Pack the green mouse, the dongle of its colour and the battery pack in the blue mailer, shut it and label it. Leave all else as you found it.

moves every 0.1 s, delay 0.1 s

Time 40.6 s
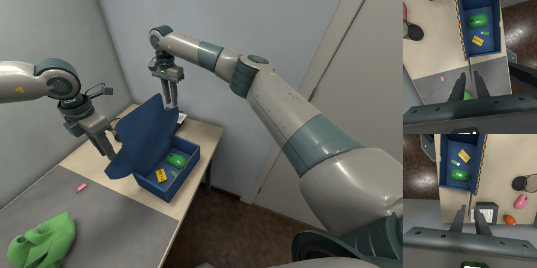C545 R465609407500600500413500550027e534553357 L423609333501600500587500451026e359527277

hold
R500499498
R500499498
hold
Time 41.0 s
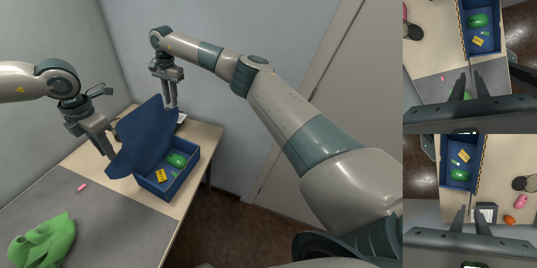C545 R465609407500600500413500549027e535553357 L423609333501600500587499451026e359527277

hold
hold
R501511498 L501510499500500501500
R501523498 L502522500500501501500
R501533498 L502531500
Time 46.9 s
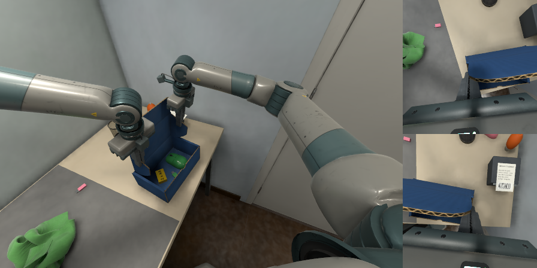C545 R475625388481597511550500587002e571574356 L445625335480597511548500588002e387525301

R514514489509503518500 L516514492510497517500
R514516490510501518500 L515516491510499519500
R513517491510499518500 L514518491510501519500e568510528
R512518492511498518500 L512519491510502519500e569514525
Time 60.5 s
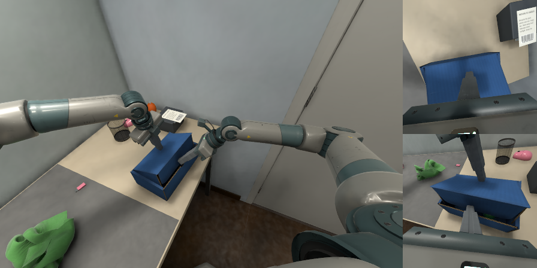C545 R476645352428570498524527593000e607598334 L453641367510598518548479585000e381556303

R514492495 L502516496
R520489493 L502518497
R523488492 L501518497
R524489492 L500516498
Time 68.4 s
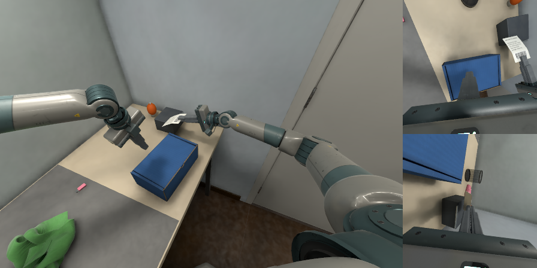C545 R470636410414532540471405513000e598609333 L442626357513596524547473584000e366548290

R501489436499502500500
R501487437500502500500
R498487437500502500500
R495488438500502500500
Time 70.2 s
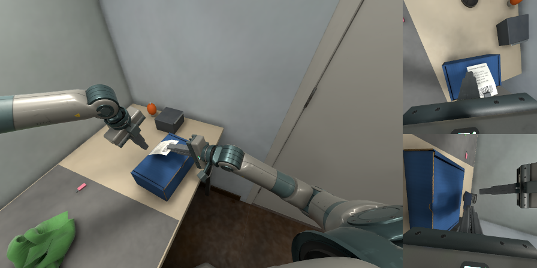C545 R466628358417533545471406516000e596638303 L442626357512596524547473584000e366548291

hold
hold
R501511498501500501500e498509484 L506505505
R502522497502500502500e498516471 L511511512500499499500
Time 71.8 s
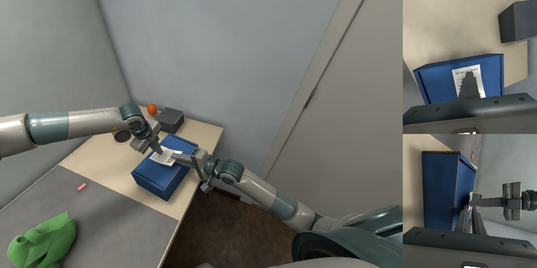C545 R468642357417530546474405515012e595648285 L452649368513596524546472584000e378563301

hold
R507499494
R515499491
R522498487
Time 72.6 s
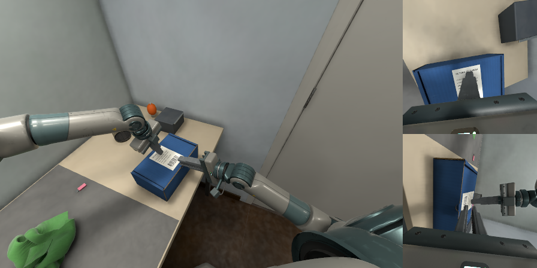C545 R479641351417530546474405515012e606644279 L452648368513596524546473585000e378562300

R510496493e507498493 L527487484
R503498497e501500499 L528499483
Re499500502 L519509489
L507515495
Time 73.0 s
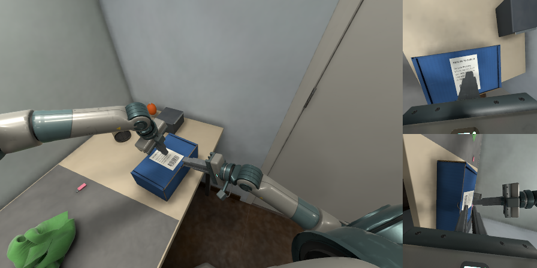C545 R481640350417530546474405515012e608643277 L460646363513596524546473585000e381561303

L502515497
L500510498
L500503498
L500494498
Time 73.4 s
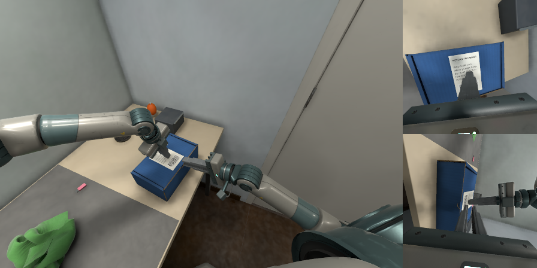C545 R481640350417530546474405515012e608643277 L461649363513596524546472585000e382563303

L502485497e500489501
L515483491e506488505
L528487484e515492510
L530500482
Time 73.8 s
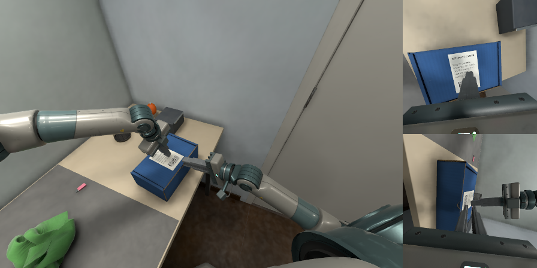C545 R481640349417530546474405515012e608643277 L465645361513596524546473585000e384560304

L521509488
L509515494
L502515497
L499510498
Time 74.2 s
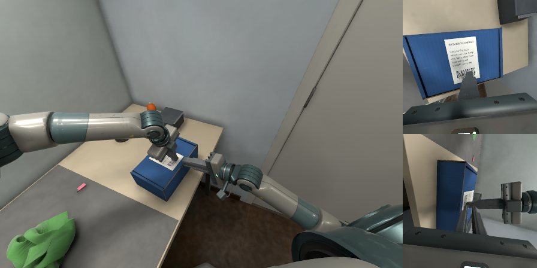C545 R481640350417530546474405515012e608643277 L470649358513596524546473585000e387563306

hold
hold
hold
hold
hold
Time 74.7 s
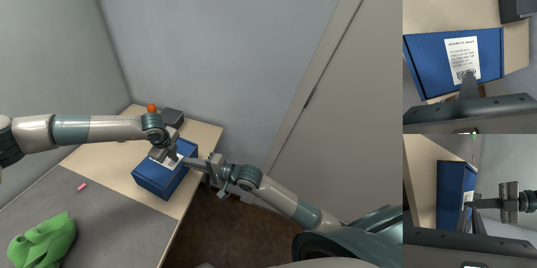C545 R481640350417530546474405515012e608643277 L470649358513596524546472584000e387563306

hold
R499499500
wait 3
R503494506500500500528 L499492498
R507488513 L498481497500500499540
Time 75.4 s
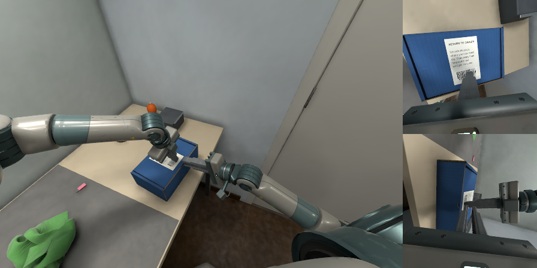C545 R481640350417530546474405515024e608643278 L470649358513596524546473585000e387563306

R512481522 L493467492500500499540e489477495
R515478525 L487459485500500500540
R517475528 L480452477500500500516
R517475528 L476447473
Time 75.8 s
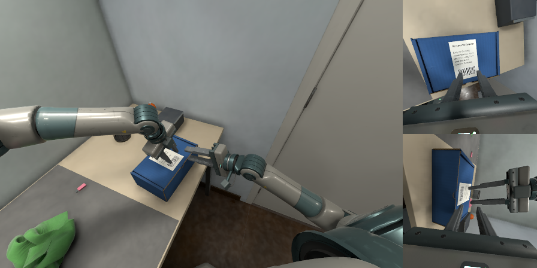C545 R486633358417530546474405515040e613637286 L467637354513596524546472585050e382554303

R516474528 L474444471
R515475527 L473444471e471465475
R513479524 L476449474e475467476
R511483519 L480457478e480472479
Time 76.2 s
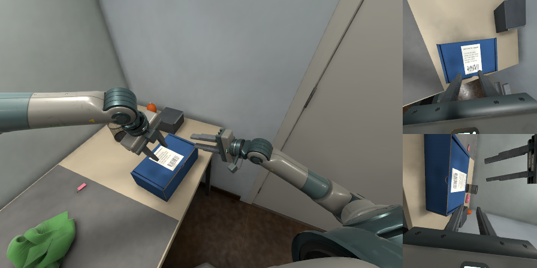C545 R492625369417530546474405515040e618628295 L458618345514596525545472584050e371543295

R506489511 L488472485e489482487
hold
L498496497
R500500499
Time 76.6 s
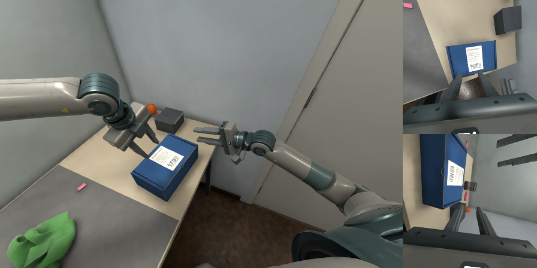C545 R493622372417530546474405515040e620625298 L455611342514596524546472584050e368538292

hold
hold
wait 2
R499499497
hold
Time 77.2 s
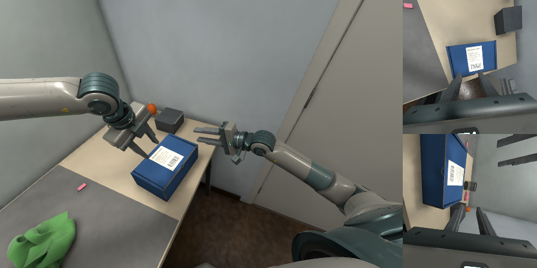C545 R494623372417530546474405515040e620625298 L455612342514596524546472585050e368538291

hold
hold
hold
hold
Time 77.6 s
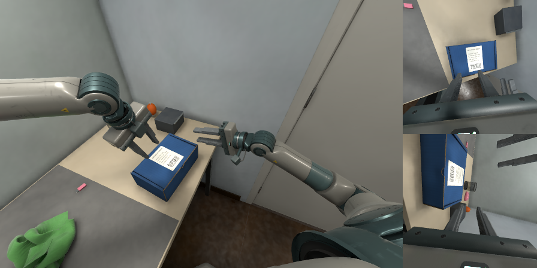C545 R493623371417530546474405515040e620626297 L455612342514596524546472585050e368538291

hold
hold
hold
hold
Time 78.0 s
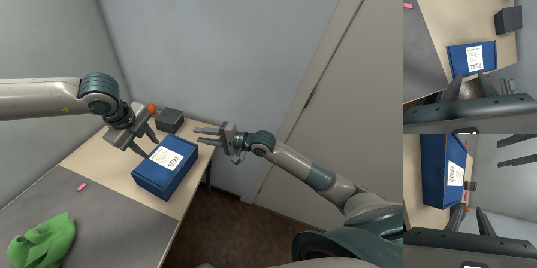C545 R493623371417530546474405515040e619626297 L455612342514596524546472585050e368538291

done
